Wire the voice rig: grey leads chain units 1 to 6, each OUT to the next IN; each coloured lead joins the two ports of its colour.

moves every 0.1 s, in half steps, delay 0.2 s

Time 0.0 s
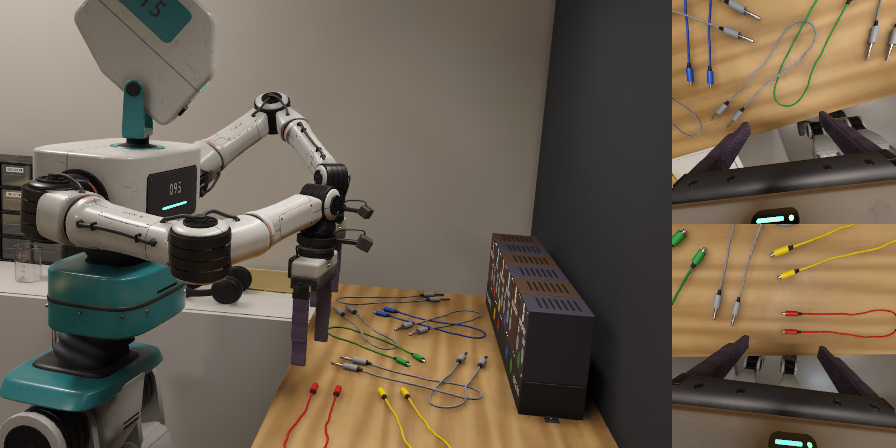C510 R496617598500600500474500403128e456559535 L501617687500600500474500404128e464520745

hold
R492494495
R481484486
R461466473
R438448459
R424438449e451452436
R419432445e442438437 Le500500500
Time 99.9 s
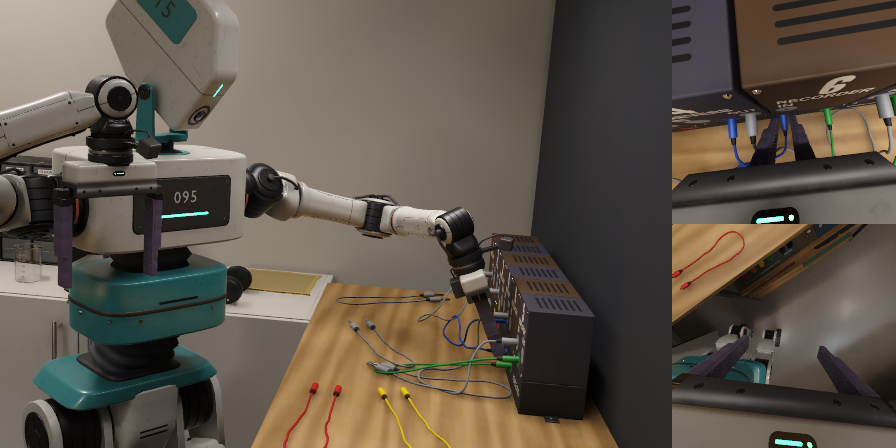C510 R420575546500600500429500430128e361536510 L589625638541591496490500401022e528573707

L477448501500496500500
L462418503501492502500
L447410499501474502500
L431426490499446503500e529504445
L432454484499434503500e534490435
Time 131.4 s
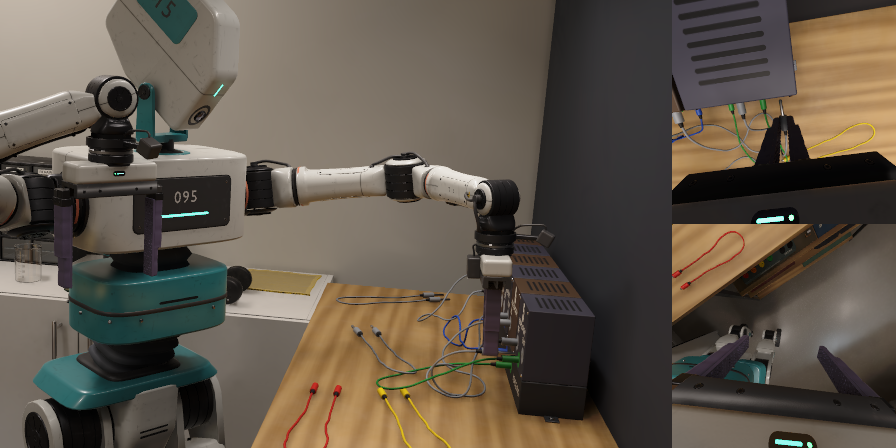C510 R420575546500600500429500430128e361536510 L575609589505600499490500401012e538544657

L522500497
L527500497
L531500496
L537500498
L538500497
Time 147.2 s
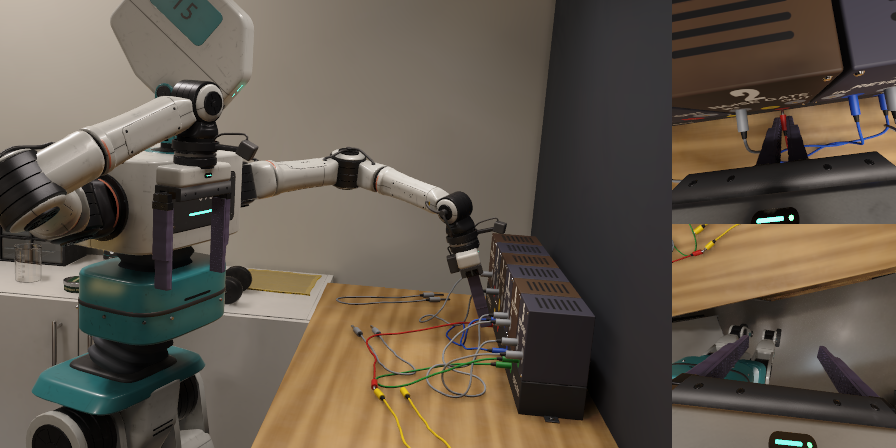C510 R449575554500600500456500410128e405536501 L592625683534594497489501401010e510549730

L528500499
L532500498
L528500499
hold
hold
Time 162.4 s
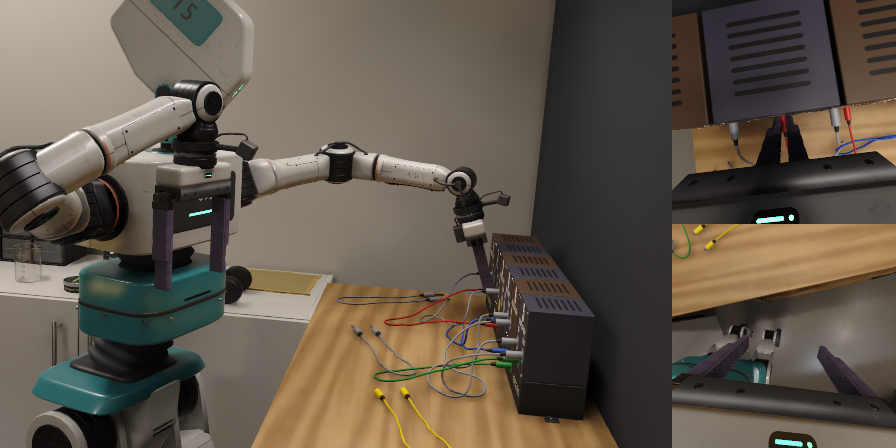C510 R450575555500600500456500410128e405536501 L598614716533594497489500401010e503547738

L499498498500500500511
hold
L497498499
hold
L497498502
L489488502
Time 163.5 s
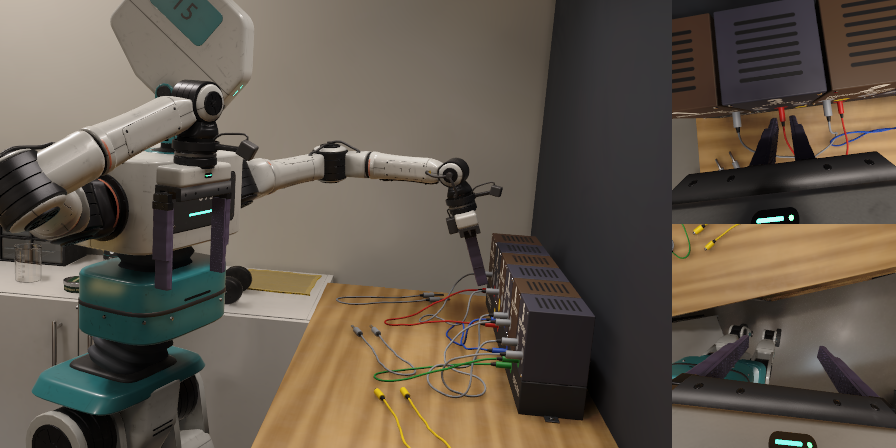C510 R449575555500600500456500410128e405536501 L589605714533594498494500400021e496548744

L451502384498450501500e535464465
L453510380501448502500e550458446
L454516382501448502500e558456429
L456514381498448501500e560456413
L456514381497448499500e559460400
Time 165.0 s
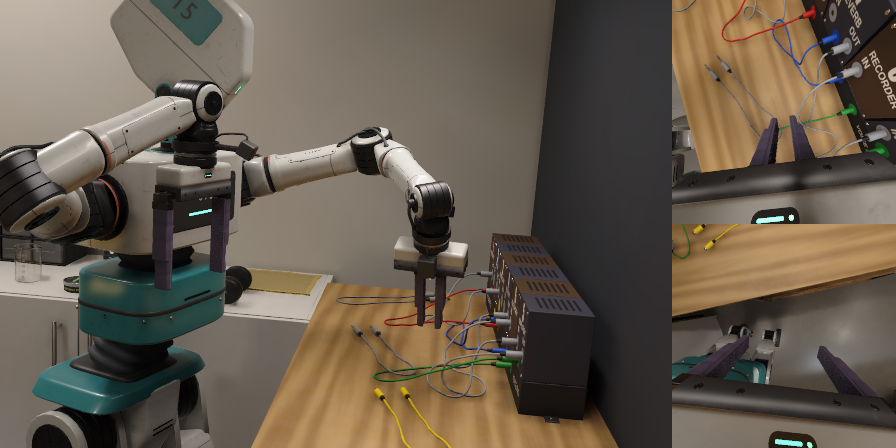C510 R449575555500600500456500410128e405536501 L549610621507594534598500480021e521535665

L464512401499458498500
L475508428499468498500
L486504457499482498500
L497502481499492498500
hold
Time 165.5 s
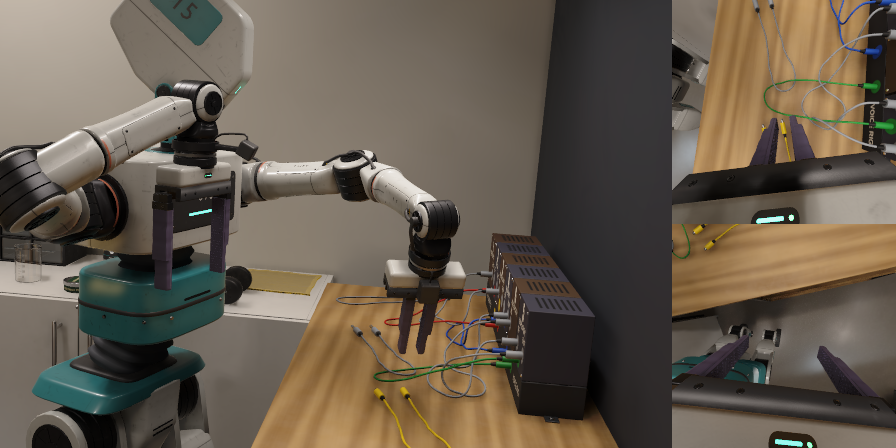C510 R449575554500600500456500410128e405536501 L539613596494594534598500517021e512544640

hold
hold
hold
hold
hold
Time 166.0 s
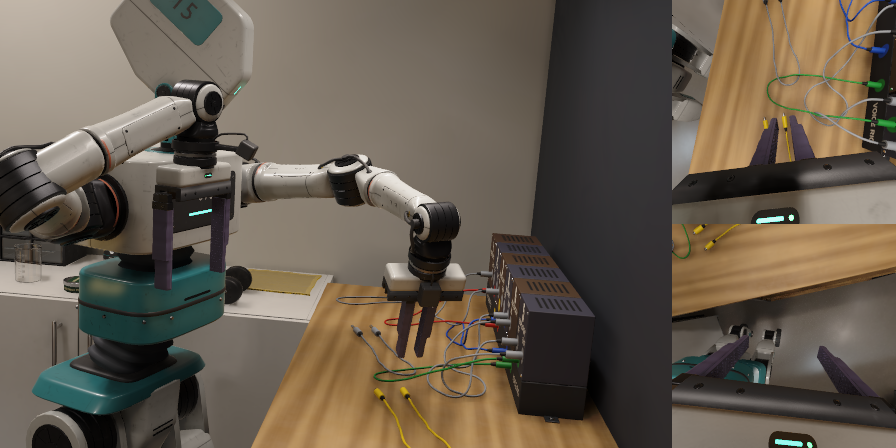C510 R449575555500600500456500410128e405536501 L539613594494594534598499519021e511544639

L499514498
L497530499
L497550499
L499560498
L498560497
L497552499498502501500
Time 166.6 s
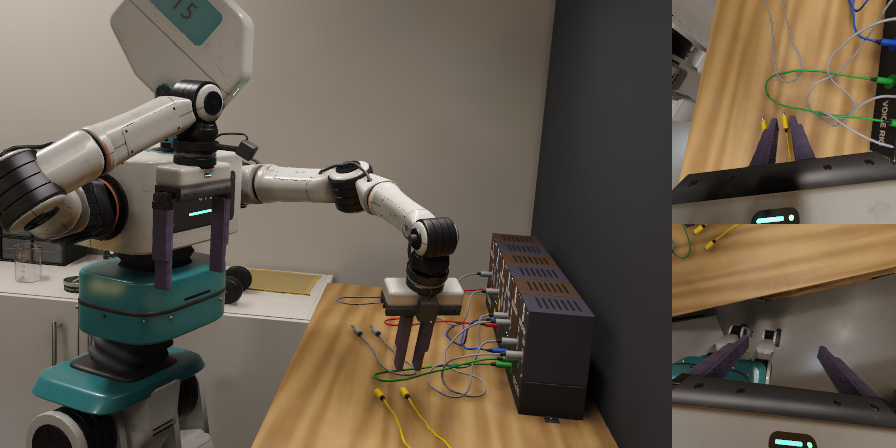C510 R449575555500600500456500410128e405536501 L539623594494594534598499519021e511549639

L500536500
L503520501500500500500
L500510500
hold
hold
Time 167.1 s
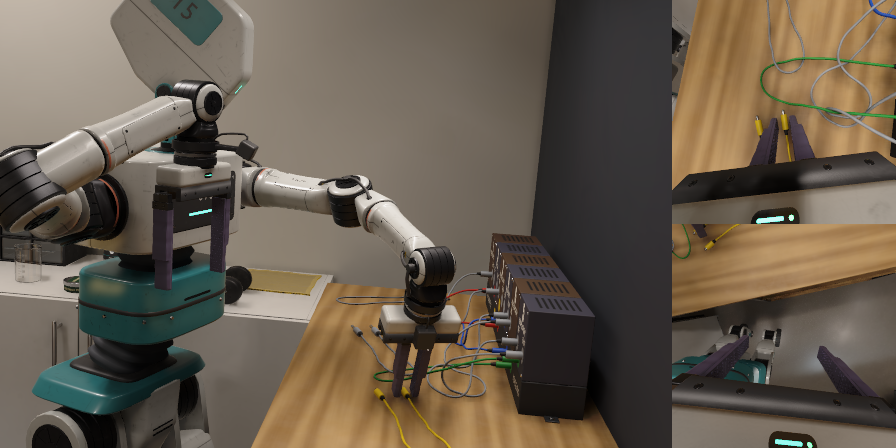C510 R449575555500600500456500410128e405536501 L539632594493594534598500519021e511554638

hold
hold
L500498500500500500478
hold
L500500500
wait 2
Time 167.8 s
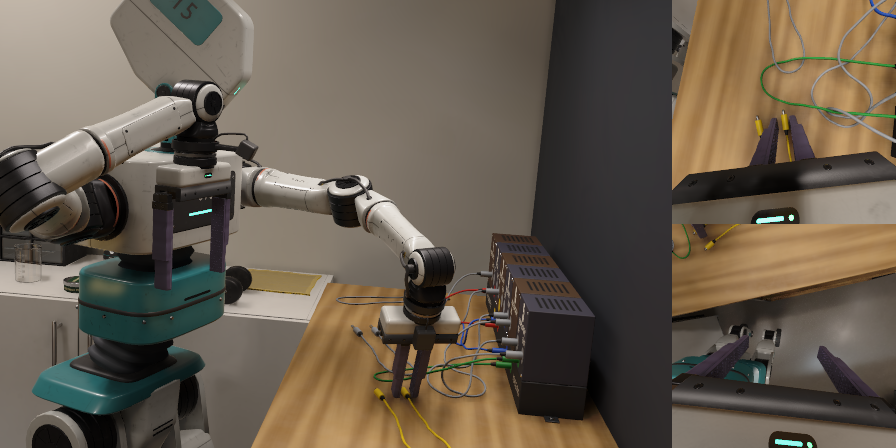C510 R449575555500600500456500410128e405536501 L539632594494594534598500519021e511554638

hold
hold
hold
L501494494
L504482483
L505454475500504500500
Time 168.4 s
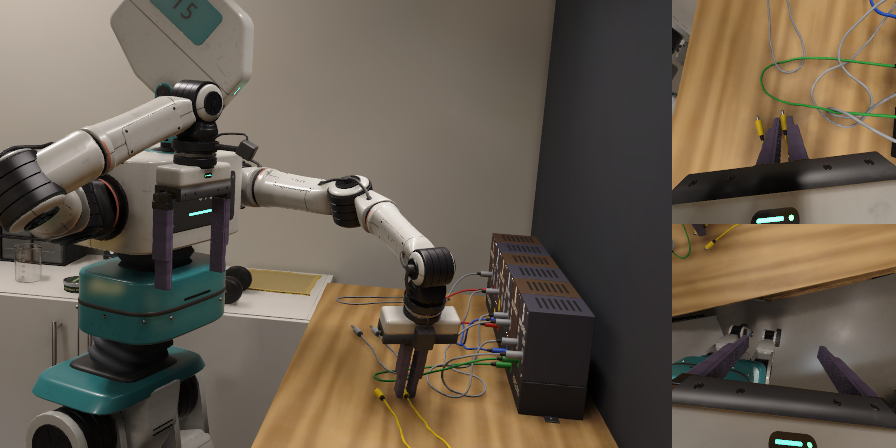C510 R449575555500600500456500410128e405536501 L539631594494594534598500519010e511554637

L505420475500512500500
L503414493500516500500
L499438524500518500500
L499458546500520500500e540438569
L497464557501522502500
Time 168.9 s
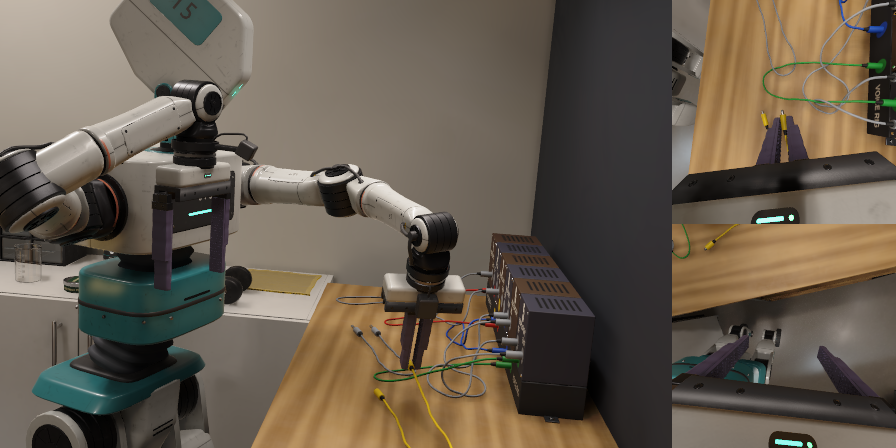C510 R449575554500600500456500410128e405536501 L539614591498594534600500508010e509545637

L494476575501524502500
L493488595501526502500
L491496611501530502500
L491496618501532502500
L490496621501532502500
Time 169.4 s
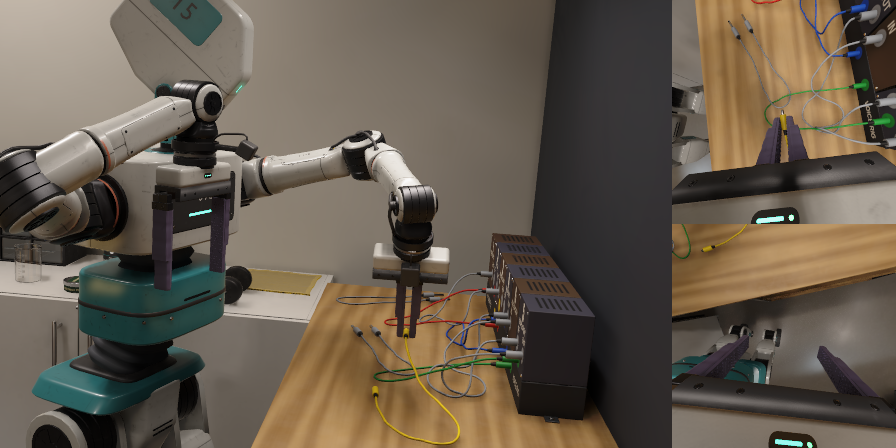C510 R449575555500600500456500410128e405536501 L538609614507594533598499482010e520531664

L490496621501532502500
L491496623502534503500e488488625
L493496621504534502500
L492496620503532501500
L491496623501532502500
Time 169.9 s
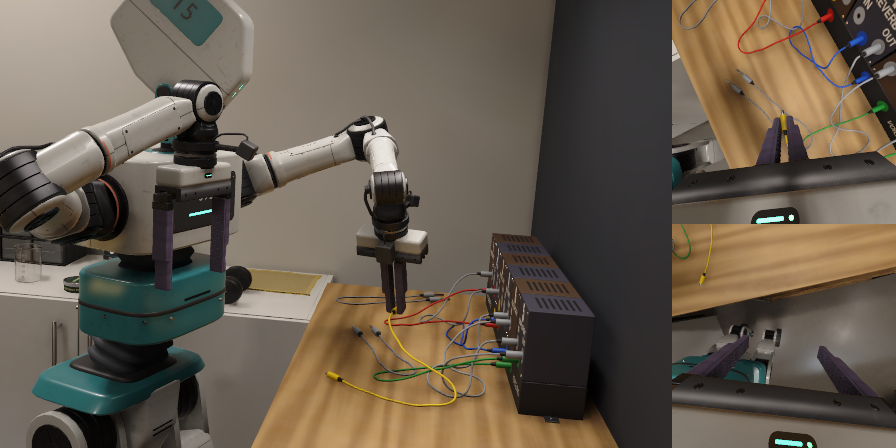C510 R449575555500600500456500410128e405536501 L536607647517594529588499452010e519528701

L493496624503534501500
L493494621503534501500
L493494621503532501500
L493496621503532501500
L494496623503534501500
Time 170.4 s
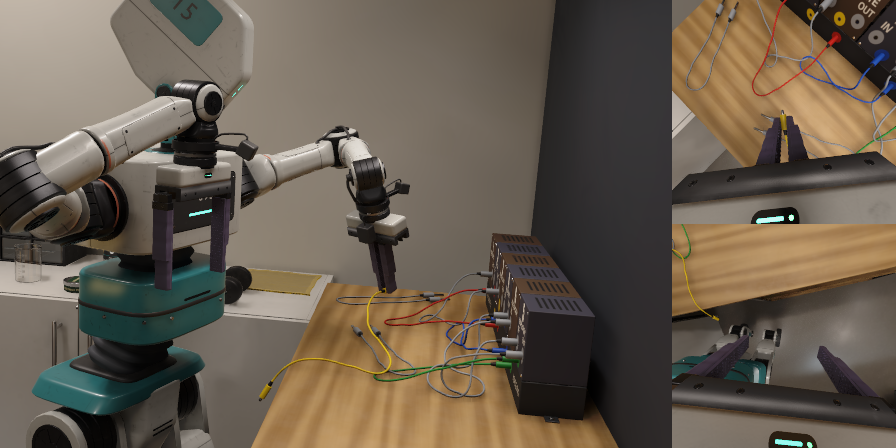C510 R449575555500600500456500410128e405536501 L534606681525594522568499427010e501541739

L500494621503536501500
L530492590504540499500
L572490548504544499500
L599488502504544499500
L608488468502538499500
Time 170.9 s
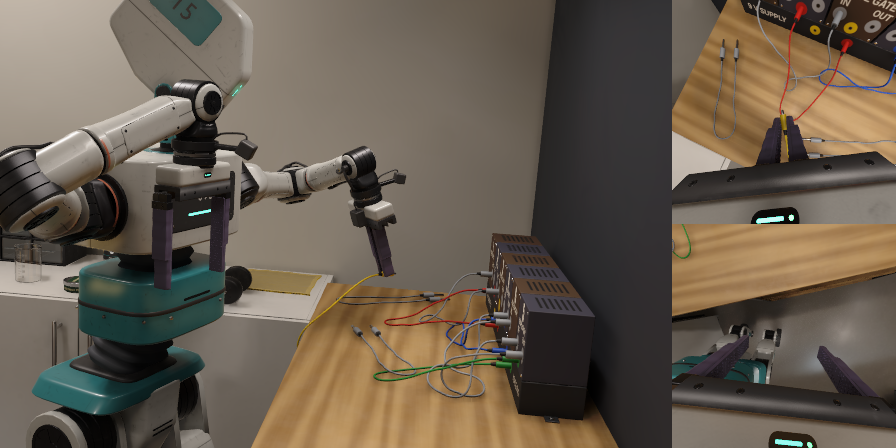C510 R449575555500600500456500410128e405536501 L541604706532594512537499407010e477563755

L610488452502534499500
L611490447500534500500
L611496447499534498500
L609504448499532496500e564446444
L597528458499524496500e554462448
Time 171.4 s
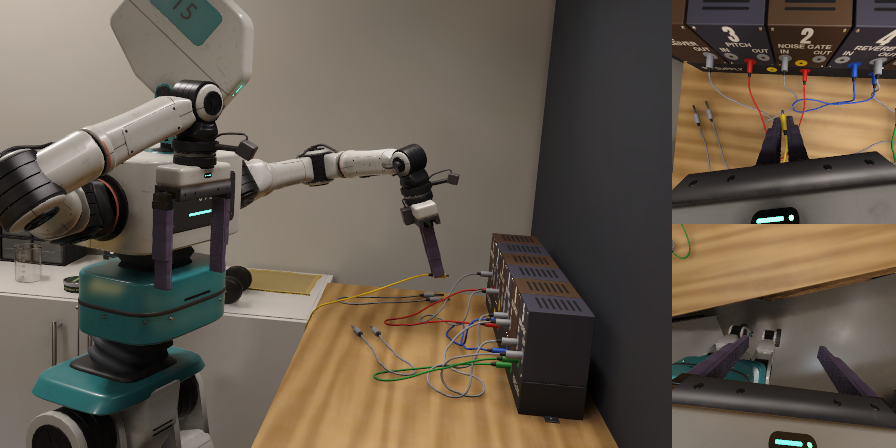C510 R449575555500600500456500410128e405536501 L570602694533595501503500400010e495548745

L579552475499514498500
L552560488499508498500
L530544495
L513524498
L504510499
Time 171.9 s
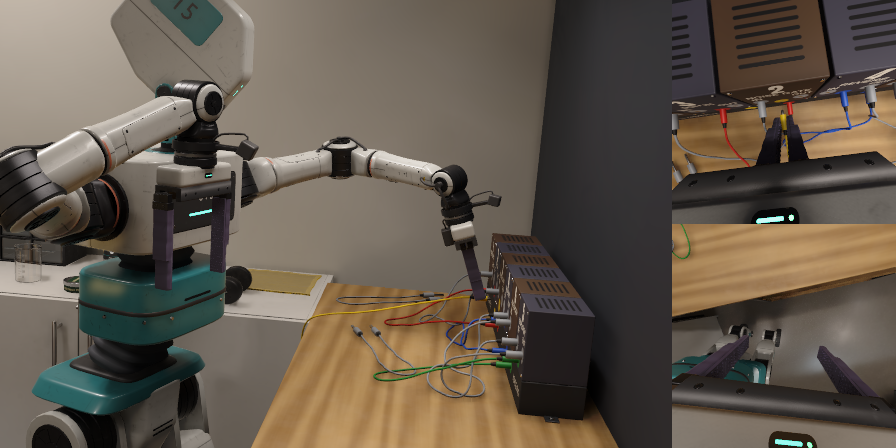C510 R449575555500600500456500410128e405536501 L588613687534594496489500401010e506544735

hold
L500500500
hold
hold
hold
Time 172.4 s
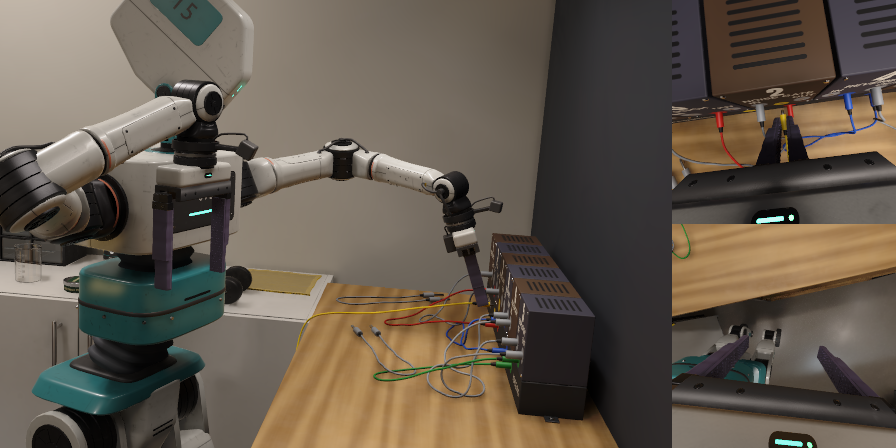C510 R449575555500600500456500410128e405536501 L589614687534594496490500401010e506544734

hold
hold
hold
hold
hold
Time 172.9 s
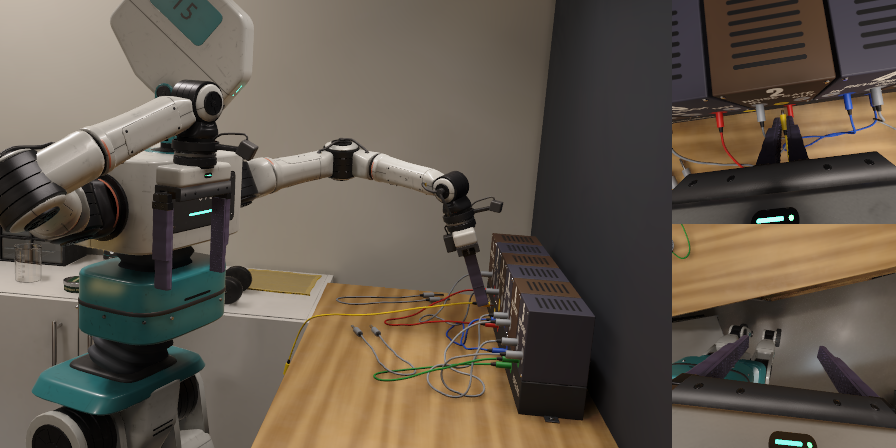C510 R449575555500600500456500410128e405536501 L589614687534594496490500401010e506544734

hold
hold
hold
hold
hold
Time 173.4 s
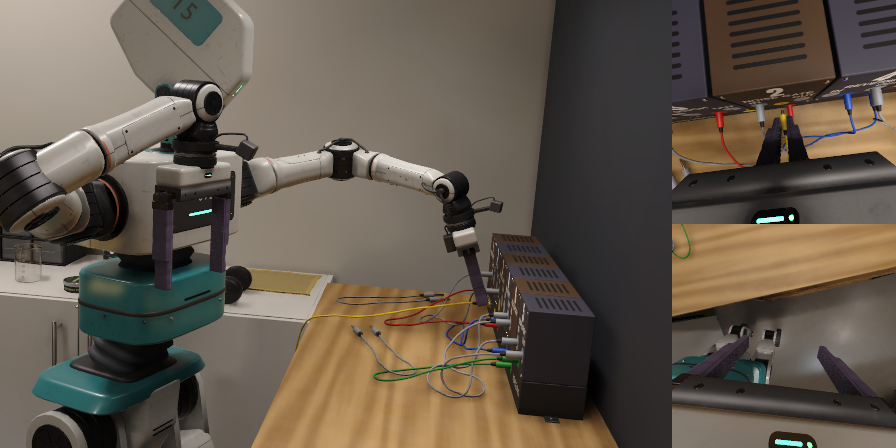C510 R449575555500600500456500410128e405536501 L589614687534594496490500401010e506544734

hold
hold
hold
hold
hold
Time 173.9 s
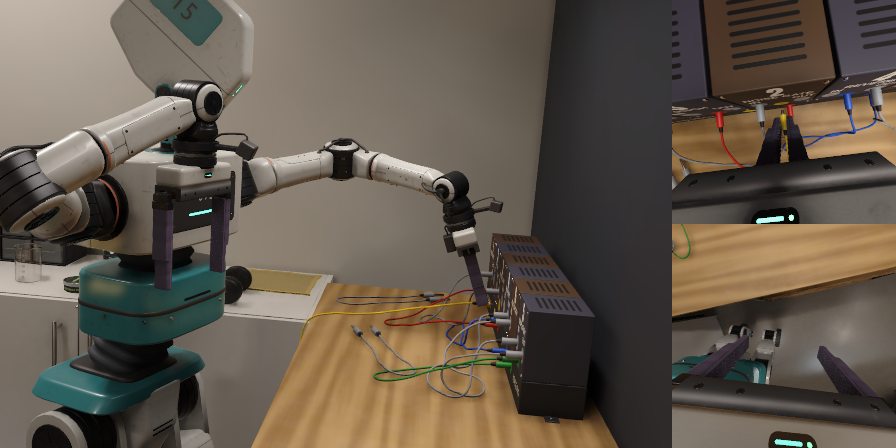C510 R449575555500600500456500410128e405536501 L589614687534594496490500401010e506544734

hold
hold
hold
hold
hold
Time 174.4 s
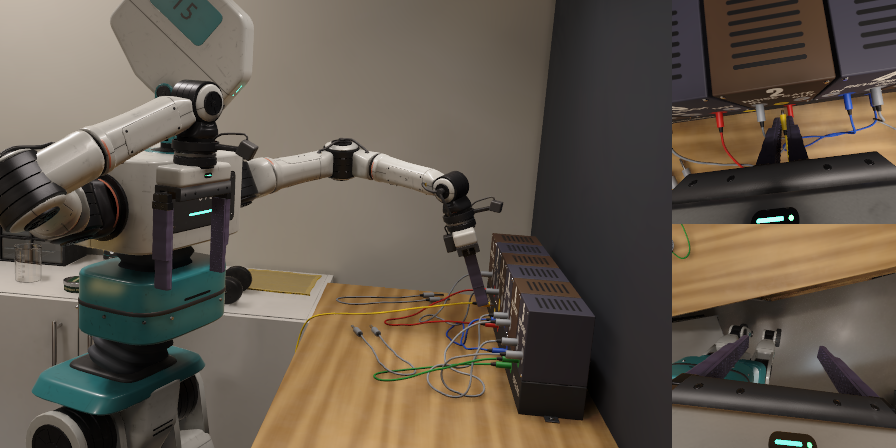C510 R449575555500600500456500410128e405536501 L589614687534594496490500401010e506544734

hold
hold
hold
hold
hold
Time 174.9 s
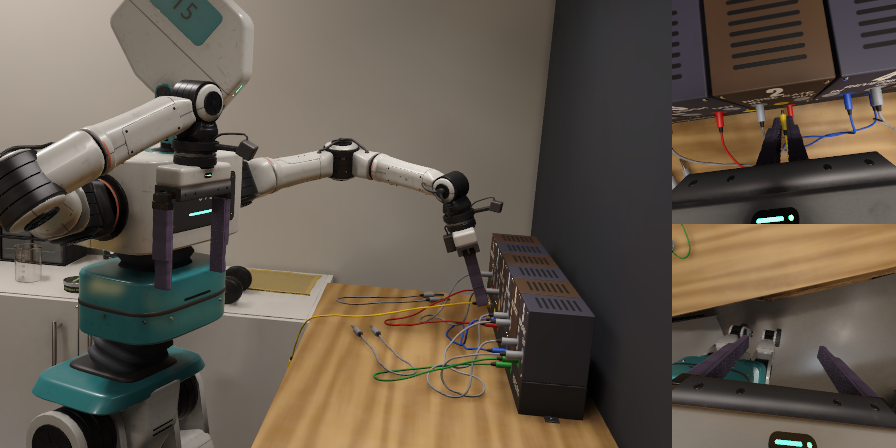C510 R449575555500600500456500410128e405536501 L589614687534594496490500401010e506544734

hold
hold
hold
hold
hold
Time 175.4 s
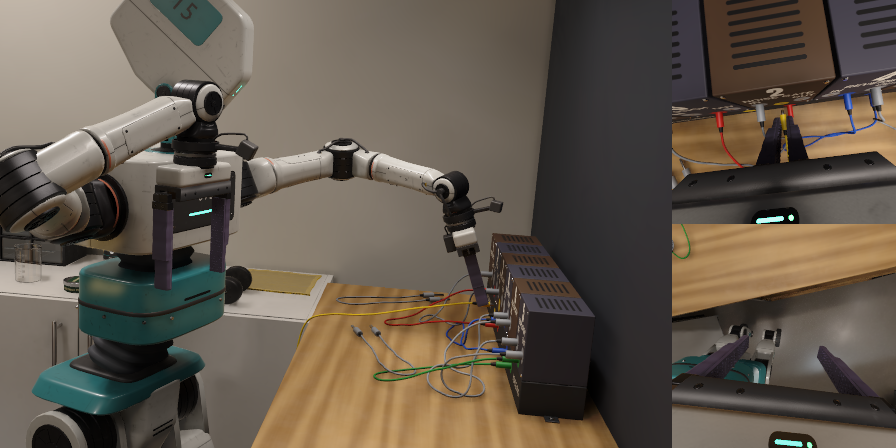C510 R449575555500600500456500410128e405536501 L589614687534594496490500401010e506544734

hold
hold
hold
hold
hold
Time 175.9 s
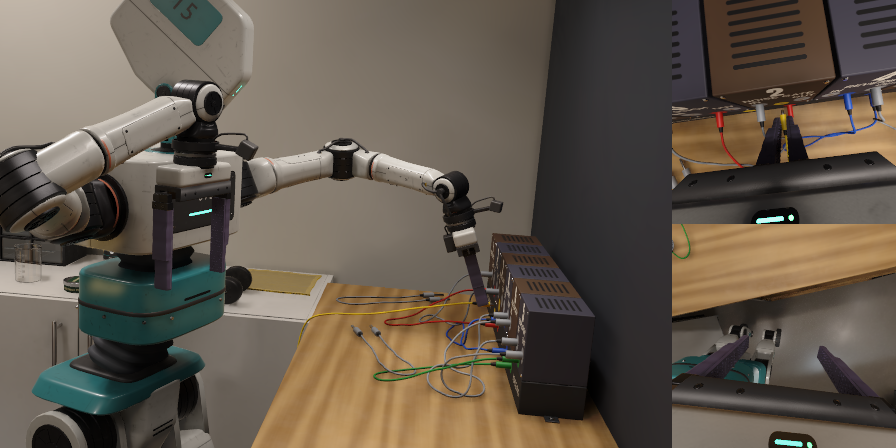C510 R449575555500600500456500410128e405536501 L589614687534594496490500401010e506544734

hold
L509500499
L518500498
L519500497
L518500498
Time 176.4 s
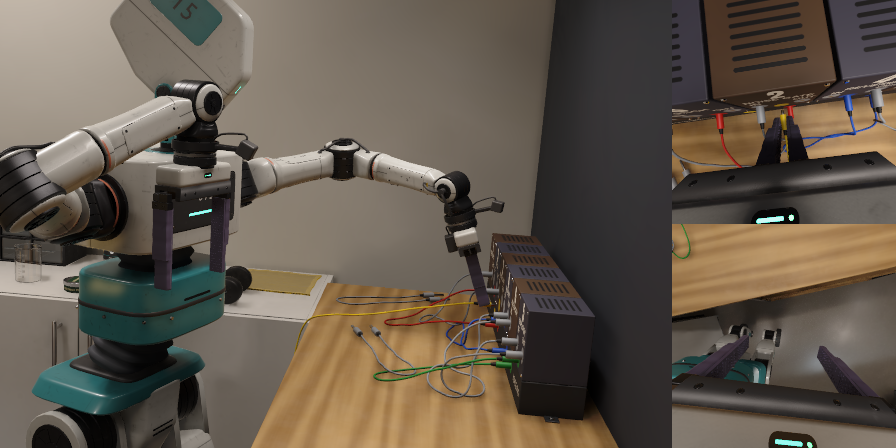C510 R449575555500600500456500410128e405536501 L591614687534594496490500401010e507544733

L521500499
L528500499
L538500497
L538500497
hold
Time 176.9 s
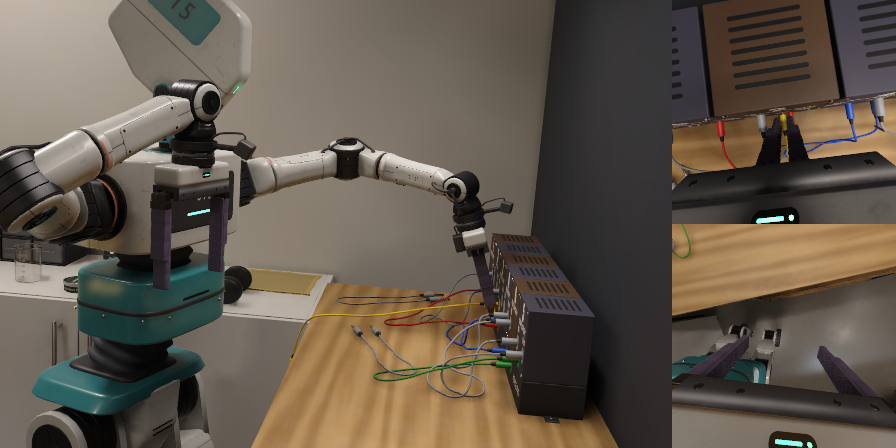C510 R449575555500600500456500410128e405536501 L594614686531595497490500401011e510543729

L529498498
hold
hold
hold
hold
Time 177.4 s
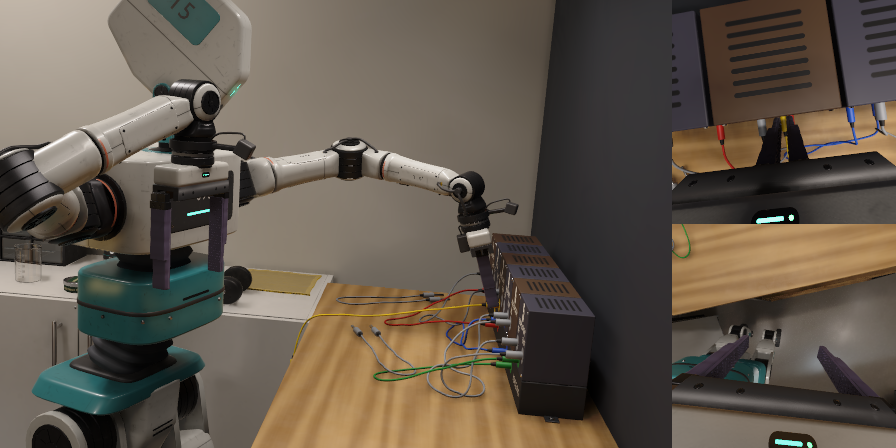C510 R449575555500600500456500410128e405536501 L594614686530595497490500401010e511543727

hold
hold
hold
L534498497
L540498495
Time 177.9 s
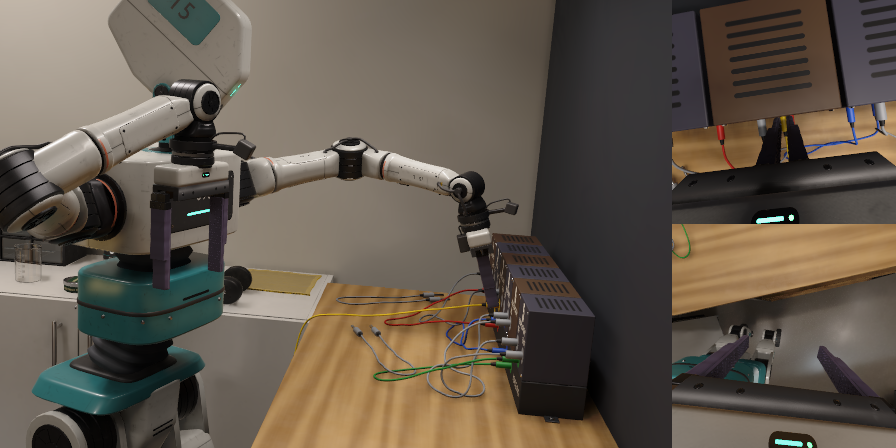C510 R449575555500600500456500410128e405536501 L594614686530595497490500401010e511543727

L538498497
hold
hold
hold
hold
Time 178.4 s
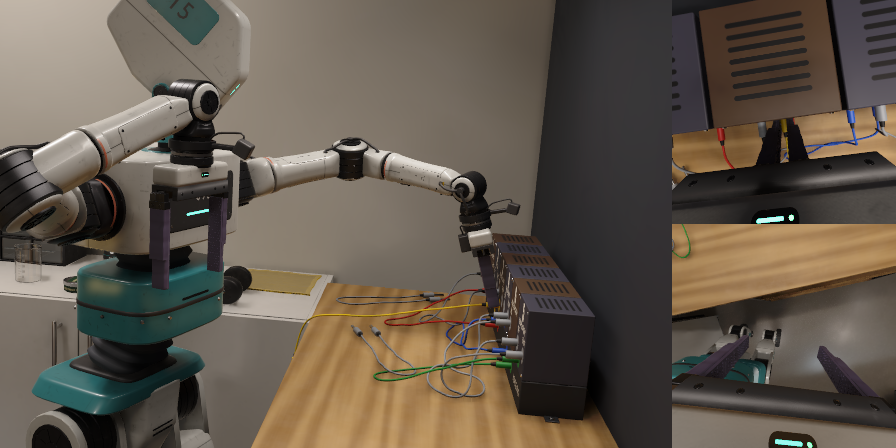C510 R448575555501600500456500410128e405536501 L595614686529596497489500401010e512543726

hold
hold
L534498497
L518498498
L500500500
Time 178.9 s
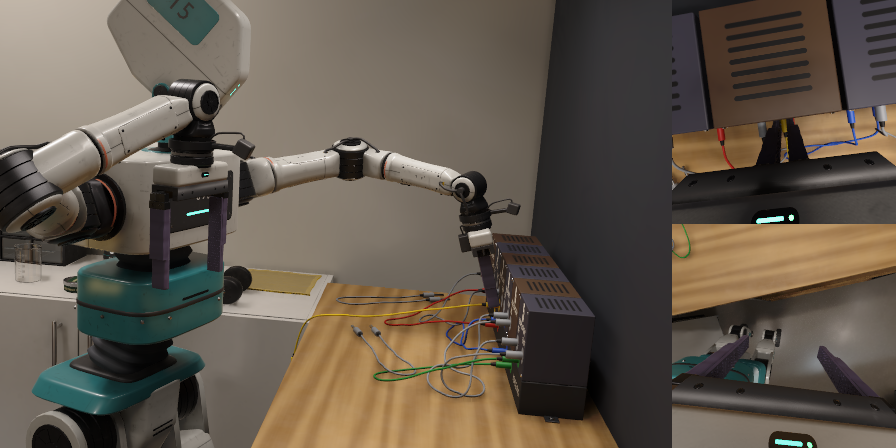C510 R448575555500600500456500410128e405536501 L595614686529596497490500401010e512543726

L497498499
hold
hold
hold
L497498499
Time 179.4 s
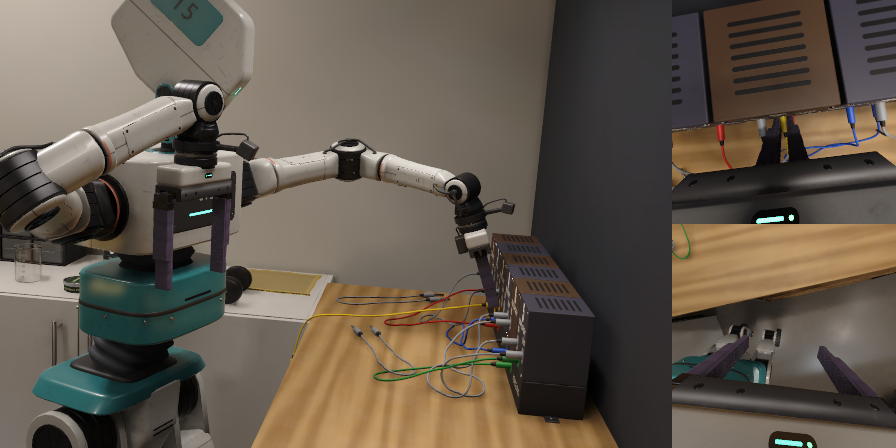C510 R449575554500600500456500410128e405536501 L595614686534594496490500401010e510544730

hold
hold
hold
hold
hold
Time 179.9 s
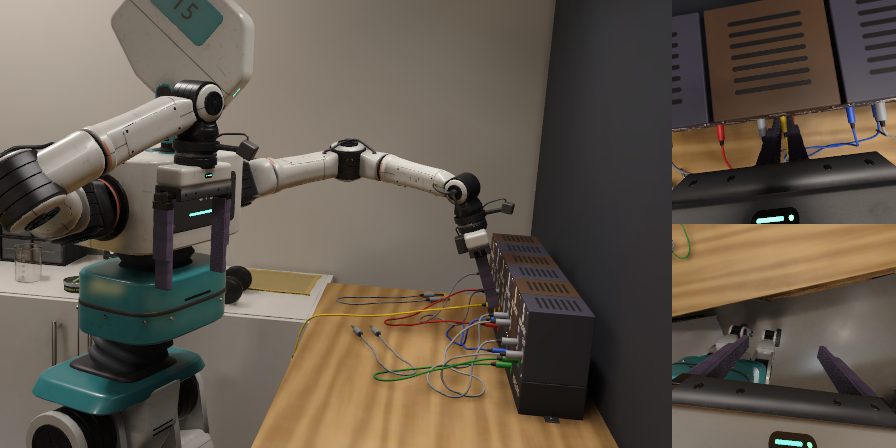C510 R449575555500600500456500410128e405536501 L595614686534594496490500401010e510544730

hold
hold
hold
hold
hold
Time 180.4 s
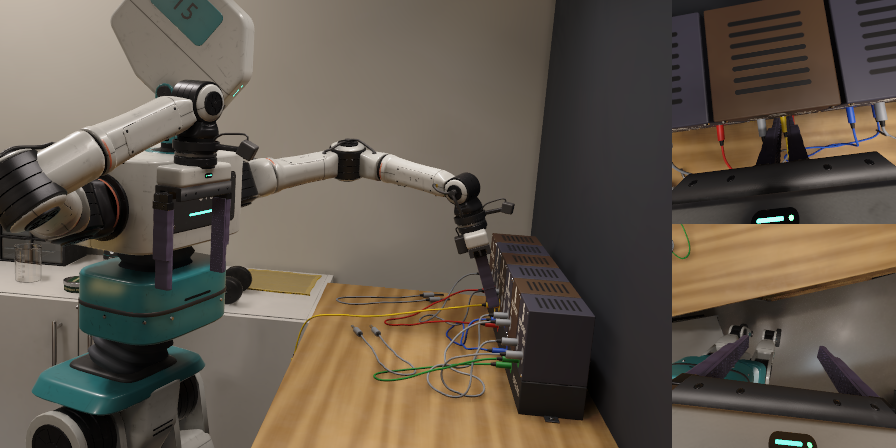C510 R449575555500600500456500410128e405536501 L595614686534594496490500401010e509544730

hold
hold
hold
hold
hold
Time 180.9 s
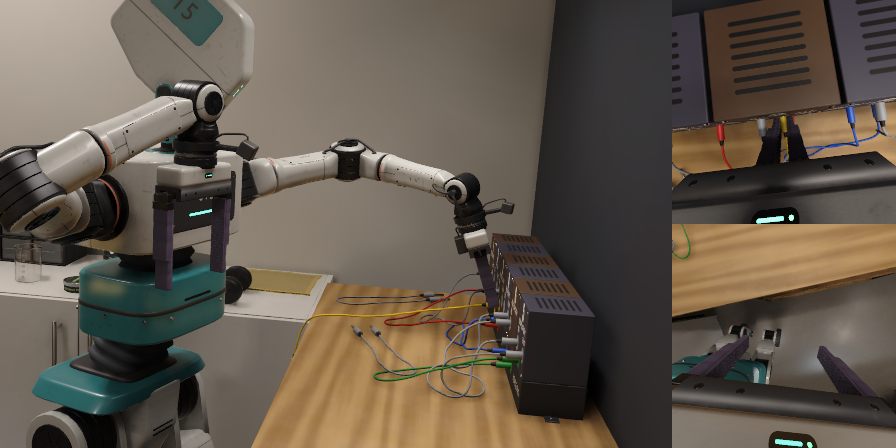C510 R449575555500600500456500410128e405536501 L595614686534594496490500401010e509544730

hold
hold
hold
hold
hold
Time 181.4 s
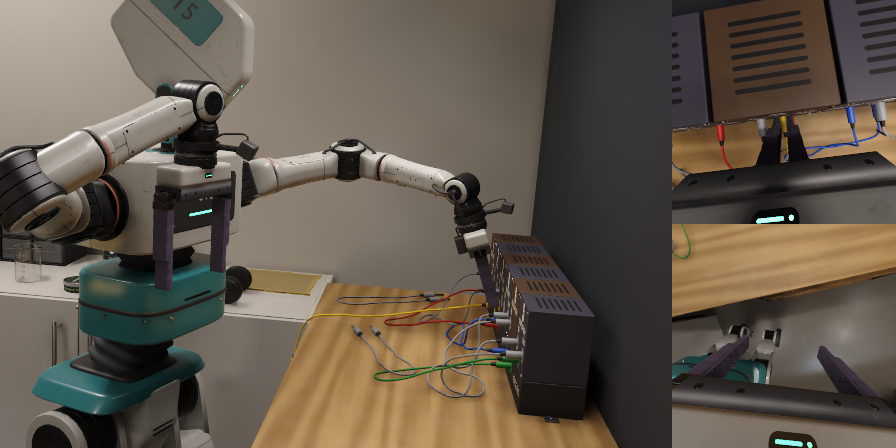C510 R449575555500600500456500410128e405536501 L595614686534594496490500401010e509544730

hold
L496498501500500500510
hold
hold
hold
